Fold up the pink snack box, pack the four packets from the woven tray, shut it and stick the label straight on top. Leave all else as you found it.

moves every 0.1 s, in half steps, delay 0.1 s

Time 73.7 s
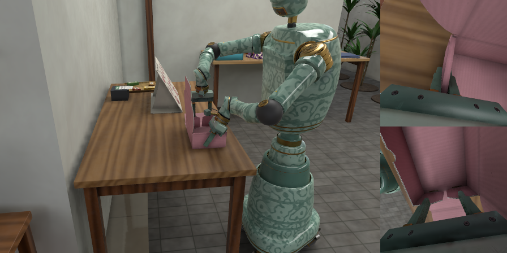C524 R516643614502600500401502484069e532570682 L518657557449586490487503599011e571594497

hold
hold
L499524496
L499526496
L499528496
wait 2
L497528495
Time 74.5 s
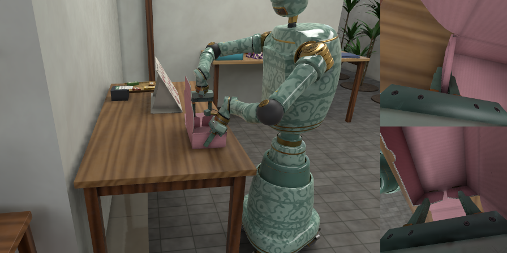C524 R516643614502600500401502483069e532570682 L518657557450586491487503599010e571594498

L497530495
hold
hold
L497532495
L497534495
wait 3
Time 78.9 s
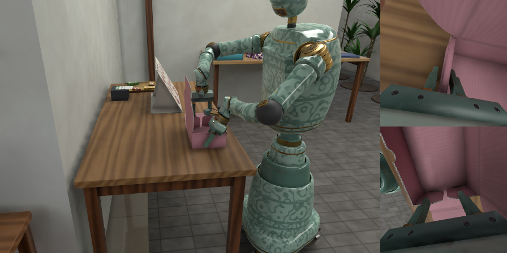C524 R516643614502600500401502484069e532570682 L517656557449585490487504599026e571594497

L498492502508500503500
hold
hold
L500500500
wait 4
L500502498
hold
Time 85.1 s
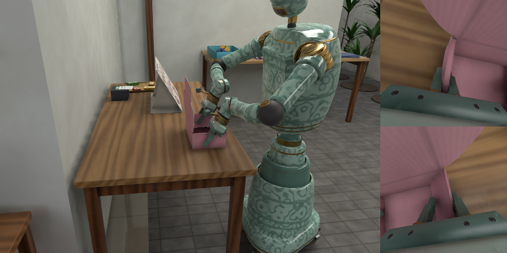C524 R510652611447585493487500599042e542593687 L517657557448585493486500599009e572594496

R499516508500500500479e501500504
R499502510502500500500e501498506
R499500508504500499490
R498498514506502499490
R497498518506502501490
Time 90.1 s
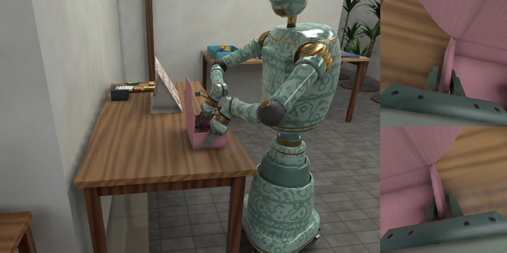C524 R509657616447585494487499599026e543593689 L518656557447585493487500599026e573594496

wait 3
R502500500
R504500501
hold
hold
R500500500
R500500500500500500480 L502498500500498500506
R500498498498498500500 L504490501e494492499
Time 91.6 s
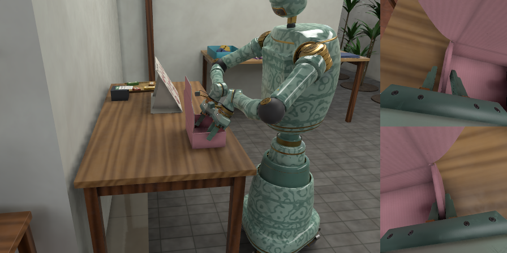C524 R509656615448585492485500599009e543593690 L522645557447585492485500599032e572590493

L515460415
R498500500500498500500 L509502386
R477498503500484500500 L507526374
R452498507500470500500 L509532374
R432500510500458500500 L509530374498500498500
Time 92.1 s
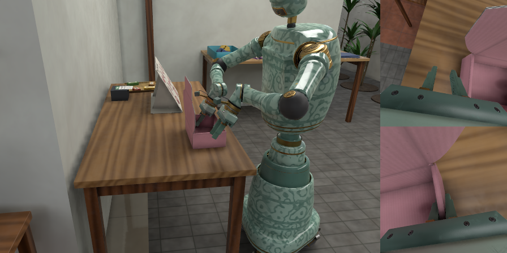C524 R507656615448585490481499598009e543592691 L525637535448585492484499599032e588579476

R422500509500450500500e489454521 L506526382
R420498504500446500500e482452510 L503514424
R425498501500446500500 L502504470
R432498498500450500500
R442498495500456500500
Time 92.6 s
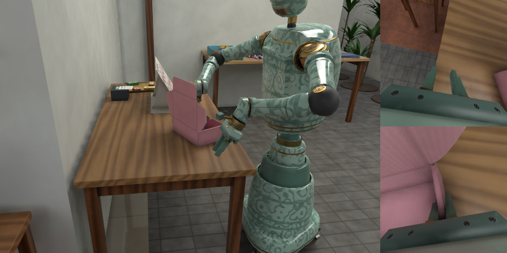C524 R488657617458585469440500580009e540582695 L527642512448585492485500599032e604573468

R466496497500474502500
R488496498500490502523
R500490500
R504478503
R512442514
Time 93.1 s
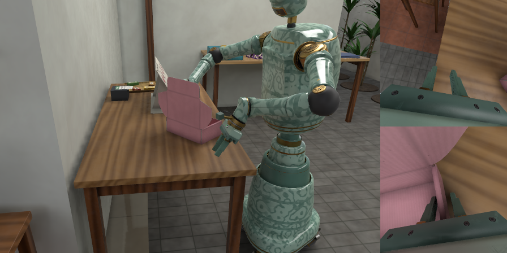C524 R480656616465585461425499566032e537578692 L526642512448585492484500599032e604573468

R524410528
R535404548500502500500
R547424566500504498503e537450576
R560454588501508494500e554458587
R570478603501512494504
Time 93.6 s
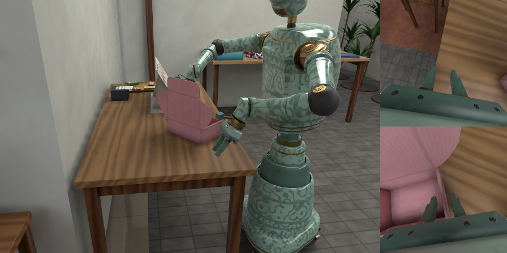C524 R487637626464585461426500568035e542567706 L526642512448585492484500599032e604573468

R574492612501514494500
R574496614501514494503
R574500614501512492500
R574502614501512492503
R574504614501514492500
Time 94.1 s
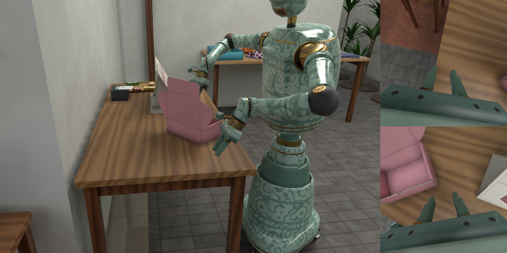C524 R505634653464587466435503576042e565562728 L526642512448585492484500599032e604573468

R576504614503514492504
R576504614503514494500
R574506614501514494500
R574506614501512492500
R574504614501512492500e619482504
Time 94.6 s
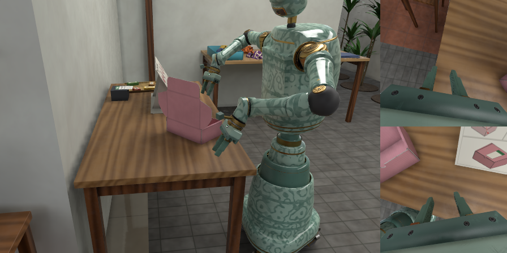C524 R524634683465589471445506583049e596557740 L526642512448585492484500599032e604573468

R574504614501514492500
R574502612501514494500
R572500614503514494500e594480482
R567498607503512494500e580488480
R543500567501508496500e544494486
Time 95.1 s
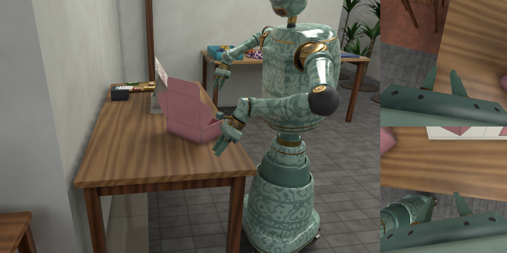C524 R543635712467591476456508589049e625551738 L527642512448585492484500599032e604573468

R517500525
hold
hold
hold
hold
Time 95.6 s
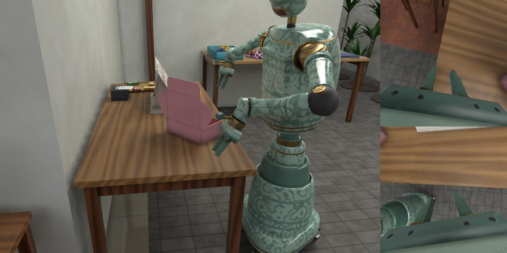C524 R549635721467592477459508591049e631551736 L526642512448585492484500599032e604573468

hold
L502498502
hold
hold
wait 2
B500498501
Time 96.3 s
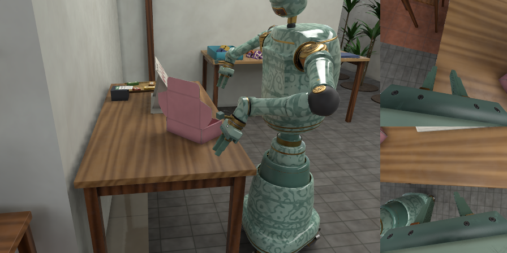C524 R549635721467592477459508591049e631551736 L527642512448585492484500599032e604573468

B499495503
L500500500 B498492505
B497488507
B497484509
B496481512
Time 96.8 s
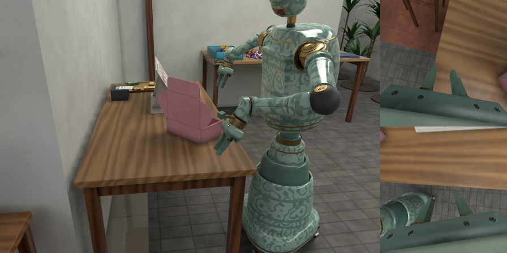C524 R547635723468592477458508590049e629551739 L529642514448585491483500598032e606573471

B495478514
B495474515
B495471517
B494468519
B493465521
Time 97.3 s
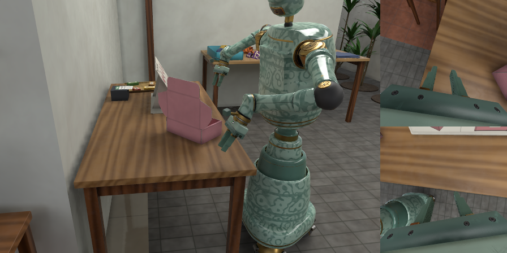C524 R541635732469592475453508588049e623551751 L534642522449585488477500597032e613573482

B492462522
B492460523
B492458525
B492456527
B491454528
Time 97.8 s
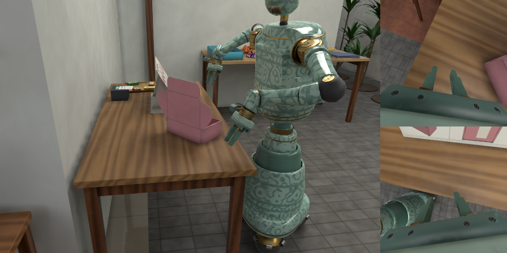C524 R532635745471592472445508583049e612551771 L542642535450585484469500595032e624573502

B491452528
B490450529
B490449530
B490448531
B490447532
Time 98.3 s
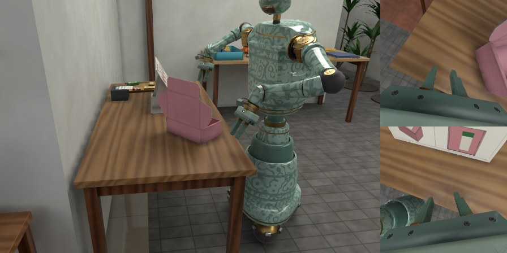C524 R518635760474592469437508577049e595551794 L551642553452585479459500591032e635573527

B490446532
B490446532
B490446532
B490446532
B490447531
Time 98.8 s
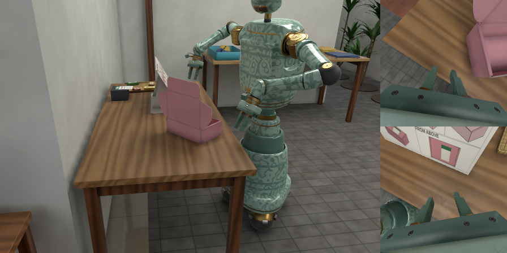C524 R501635774478592467428508569049e574551817 L558642572455585473449500586032e645573557

B490447531
B491448531
B491449530
R500500500 B491451529
B491453528
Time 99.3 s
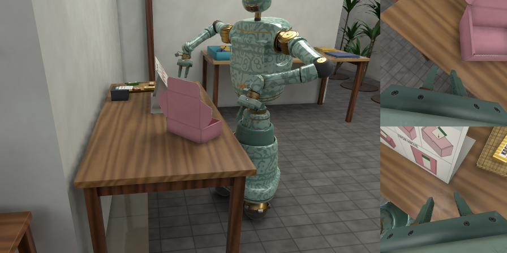C524 R483635786482592464421508561049e551551837 L562642592458585468440500580032e650573587

B491455527
B491456526
B492458525
B493461523
B493464522
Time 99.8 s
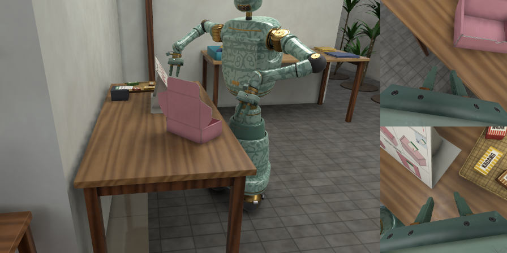C524 R467635795486592463416508553049e529551852 L564642609461585464432500574032e653573613

B493466520
B494469518
B494472516
B495476515
B496479513
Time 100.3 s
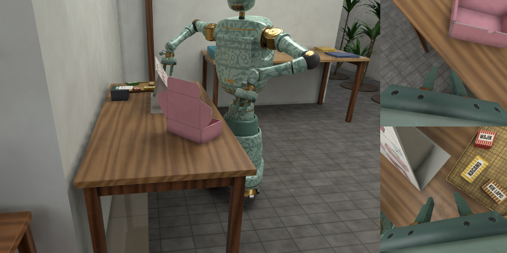C524 R455635800488592462412508547049e512551862 L565642621464585462427500569032e653573632

B497482510
B497486508
B497490506
B498493505
hold
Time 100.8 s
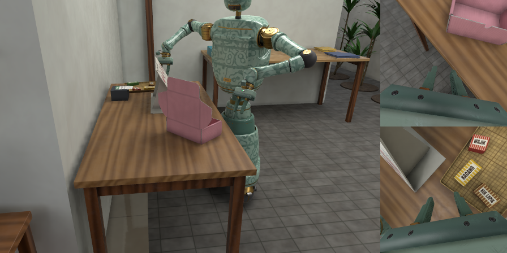C524 R450635802489592461411508544049e504551866 L565642627465585461425500566032e652573641

hold
hold
hold
hold
hold
R478506497507524493513
